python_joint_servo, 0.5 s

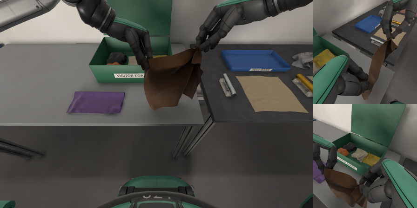R joints 130 71 -104 120 107 -53 44, 461 -126 306, -14 49 -86, 96 27 0, 0, tips 16 44 122, 21 57 125, 4 54 123, -13 52 122, -28 54 109. L joints 98 50 -79 106 111 -61 30, 454 25 256, -43 -39 -81, -79 61 13, 0, tips 14 -39 126, 20 -51 126, 5 -49 126, -13 -47 122, -27 -48 109. Torso joints 233. Base. Head 0 46. Camera 139 0 474, 59 0 -81, 0 -100 0
right.servo_j([2.266, 1.233, -1.818, 2.093, 1.869, -0.917, 0.774])
right.gripper.move(0.000)
right.move_thumb(0.016, 0.044, 0.122)
right.move_index(0.021, 0.057, 0.125)
right.move_middle(0.004, 0.054, 0.123)
right.move_ring(-0.013, 0.052, 0.122)
right.move_little(-0.028, 0.054, 0.109)
left.servo_j([1.712, 0.872, -1.375, 1.851, 1.938, -1.063, 0.520])
left.gripper.move(0.000)
left.move_thumb(0.014, -0.039, 0.126)
left.move_index(0.020, -0.051, 0.126)
left.move_middle(0.005, -0.049, 0.126)
left.move_ring(-0.013, -0.047, 0.122)
left.move_little(-0.027, -0.048, 0.109)
torso.move(0.233)
base.move(0.000, 0.000, 0.000)
head.move(0.001, 0.798)

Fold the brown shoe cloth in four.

right.servo_j([2.145, 1.298, -1.829, 2.099, 1.969, -0.752, 0.694])
right.move_thumb(0.016, 0.051, 0.120)
right.move_index(0.020, 0.050, 0.123)
right.move_middle(0.004, 0.054, 0.124)
left.servo_j([1.867, 0.788, -1.382, 1.816, 1.845, -1.271, 0.526])
left.move_thumb(0.017, -0.059, 0.118)
left.move_index(0.020, -0.040, 0.122)
left.move_middle(0.005, -0.044, 0.123)
head.move(0.001, 0.796)
